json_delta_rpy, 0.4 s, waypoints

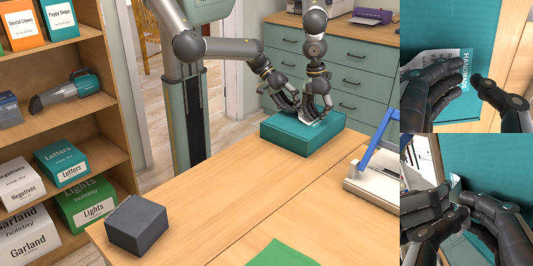R 554 -1 101, 81 3 -58, -58 -3 -81, 0, tips 0 -5 144, 23 1 145, 0 8 147, -23 3 145. L 644 4 96, 17 0 -99, 98 3 17, 8, tips 0 14 145, 23 -13 146, 0 -12 146, -23 -12 146. Base. Camera 1220 -960 706, -67 52 -52, 64 76 -7

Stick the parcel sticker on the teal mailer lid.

{"right": {"position": {"x": -0.4, "y": -0.1, "z": -0.7}, "rotation": {"roll": -0.2, "pitch": 0.7, "yaw": 0.1}, "thumb": {"thumb_x": 0.0, "thumb_y": 4.1, "thumb_z": -1.6}, "index": {"index_x": 0.0, "index_y": 0.3, "index_z": -0.2}, "middle": {"middle_x": 0.0, "middle_y": -8.8, "middle_z": -4.1}, "ring": {"ring_x": 0.0, "ring_y": -0.2, "ring_z": 0.0}}, "left": {"position": {"x": 0.5, "y": -0.6, "z": -1.8}, "rotation": {"roll": 0.5, "pitch": -0.1, "yaw": -0.1}, "grip": 0.06, "thumb": {"thumb_x": 0.0, "thumb_y": 0.1, "thumb_z": 0.0}, "index": {"index_x": 0.0, "index_y": 0.4, "index_z": 0.0}, "middle": {"middle_x": 0.0, "middle_y": -0.1, "middle_z": 0.0}, "ring": {"ring_x": 0.0, "ring_y": 0.1, "ring_z": 0.0}}, "base": {"forward": -0.1, "left": 0.0, "turn_left": 0.0}}
